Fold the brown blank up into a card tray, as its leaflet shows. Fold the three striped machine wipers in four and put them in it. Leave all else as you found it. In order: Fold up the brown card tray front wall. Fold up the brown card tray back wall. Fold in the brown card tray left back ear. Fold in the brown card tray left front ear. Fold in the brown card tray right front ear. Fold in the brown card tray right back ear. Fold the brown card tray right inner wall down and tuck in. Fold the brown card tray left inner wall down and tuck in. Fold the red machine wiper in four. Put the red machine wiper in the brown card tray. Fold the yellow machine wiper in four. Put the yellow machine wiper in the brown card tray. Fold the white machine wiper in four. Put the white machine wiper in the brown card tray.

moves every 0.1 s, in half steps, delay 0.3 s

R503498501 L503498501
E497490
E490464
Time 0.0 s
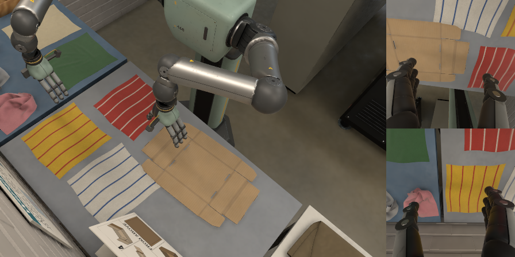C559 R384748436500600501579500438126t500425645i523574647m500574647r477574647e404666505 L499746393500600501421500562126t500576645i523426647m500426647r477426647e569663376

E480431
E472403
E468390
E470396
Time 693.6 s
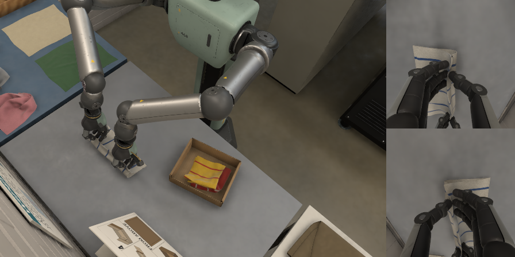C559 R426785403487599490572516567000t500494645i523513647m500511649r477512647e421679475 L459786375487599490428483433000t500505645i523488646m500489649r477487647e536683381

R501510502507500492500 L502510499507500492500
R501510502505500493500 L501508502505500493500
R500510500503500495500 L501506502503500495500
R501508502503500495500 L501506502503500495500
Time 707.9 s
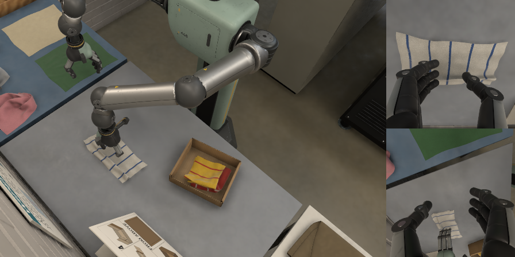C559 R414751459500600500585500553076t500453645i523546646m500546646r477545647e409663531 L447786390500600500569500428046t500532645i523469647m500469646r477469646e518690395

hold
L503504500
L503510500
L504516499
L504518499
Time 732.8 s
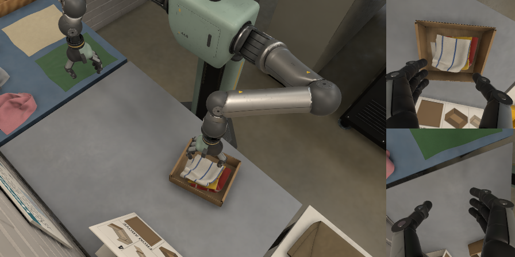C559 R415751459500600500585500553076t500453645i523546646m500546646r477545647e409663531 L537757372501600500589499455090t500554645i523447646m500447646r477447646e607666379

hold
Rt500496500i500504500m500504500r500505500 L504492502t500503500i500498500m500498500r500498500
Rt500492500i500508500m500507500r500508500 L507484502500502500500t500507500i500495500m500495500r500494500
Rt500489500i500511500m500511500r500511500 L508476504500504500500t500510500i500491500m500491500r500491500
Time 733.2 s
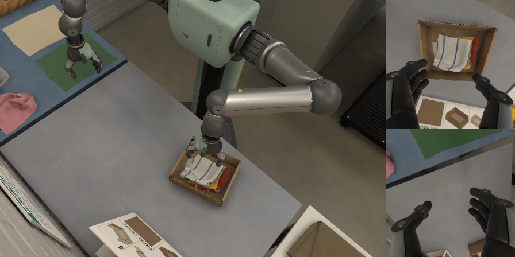C559 R415750459500600500585500553076t500453645i523546646m500546646r477545647e409663531 L536757372500600500589500455090t500554645i523447646m500447646r477447646e607666379

Rt500488500i500512500m500512500r500512500 L510474503500504500500t500511500i500489500m500489500r500489500
Rt500487500i500512500m500512500r500512500 L511470501500504500500t500511500i500489500m500489500r500489500
Rt500487500i500512500m500511500r500512500 L511468501500506500500t500512500i500489500m500489500r500492501e507478512
Rt500487499i500511500m500510500r500511499 L512466503t500507501i500491500m500492500r500491500e506468518
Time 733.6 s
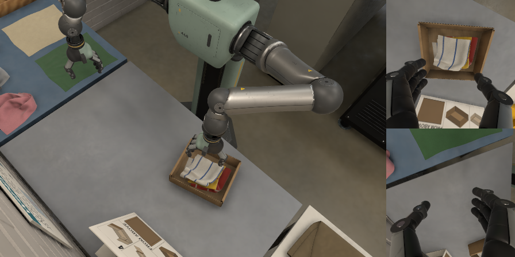C559 R415750459500600500585500553088t500447645i523552647m500552646r477552647e409663531 L537754372500600500589500454099t500559645i523442646m500442647r477442646e609665380

Rt500489499m500510500r500508500 L511466504500504500500t500504501m500495500e505474516
Rt500493500i500507500m500507500r500507500 L511468504500506500500t500504500
Rt500495500m500504500 L511468501500506500500
L511470501502504499500
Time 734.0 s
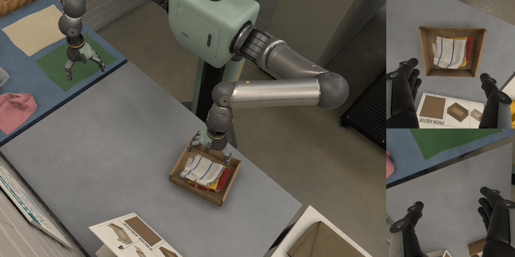C559 R415750459500600500585500553117t500432645i523567647m500566647r477567647e409663531 L540747372500600500587500451126t500572645i523428646m500428647r477430647e611661382

L510472503500504500500e503480513
L510476503500504500500e502476516
L507478502e500480513
L504488502
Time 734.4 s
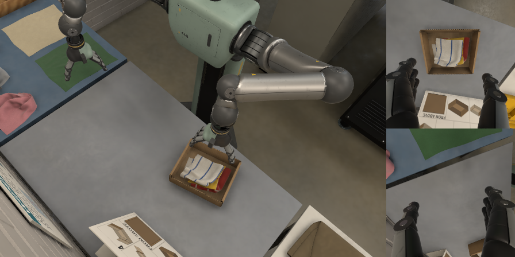C559 R415750459500600500585500553126t500425645i523574646m500574646r477574647e409663531 L542741372500600500585500448126t500575645i523426646m500426647r477426646e614659385

hold
hold
hold
hold
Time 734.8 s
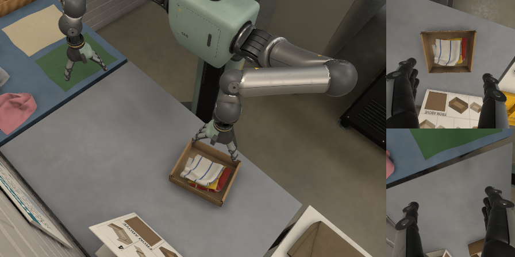C559 R415750459500600500585500553126t500424645i523574647m500574646r477574647e409663531 L543737372500600500584500446126t500576645i523426646m500426647r477426646e615656388

hold
hold
R501498504
hold
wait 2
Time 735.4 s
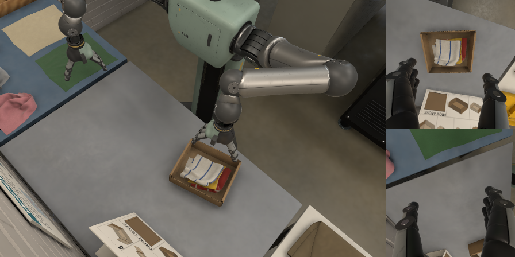C559 R415750459500600500585500553126t500424645i523574647m500574646r477574647e409663531 L543737372500600500584500446126t500576645i523426646m500426647r477426646e615656388

hold
hold
hold
hold
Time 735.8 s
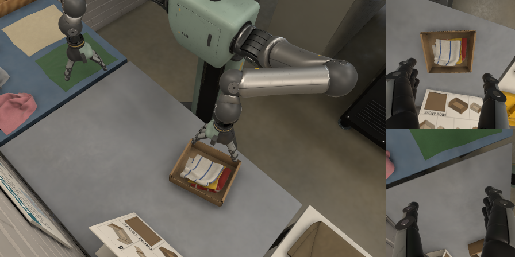C559 R415750459500600500585500553126t500424645i523574647m500574646r477574647e409663531 L543737372500600500584500446126t500576645i523426646m500426647r477426646e615656388

hold
hold
hold
hold
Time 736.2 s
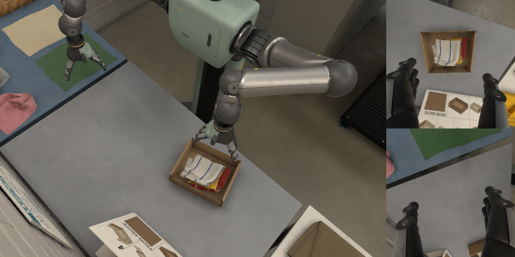C559 R415750459500600500585500553126t500424645i523574647m500574646r477574647e409663531 L543737372500600500584500446126t500576645i523426646m500426647r477426646e615656388

done
